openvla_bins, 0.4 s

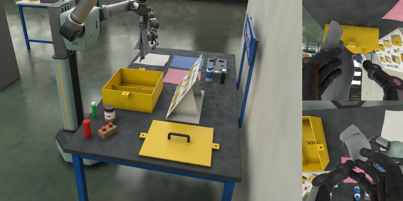R -60 -525 2029, -2 87 49, 20 -47 86, 0, tips 0 -6 144, 23 22 146, 0 11 147, -23 -3 145. L -14 -400 2145, -18 85 -49, 98 10 -18, 39, tips 0 28 145, 23 -28 147, 0 -28 147, -23 -28 146. Base. Camera 912, 1 -87 -49

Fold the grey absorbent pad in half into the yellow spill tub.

128 128 128 128 128 128 0 128 128 128 128 128 128 128 128 128 128 128 128 127 131 124 128 128 128 80 128 128 128 128 128 128 128 128 127 128 128 128 128 128 128
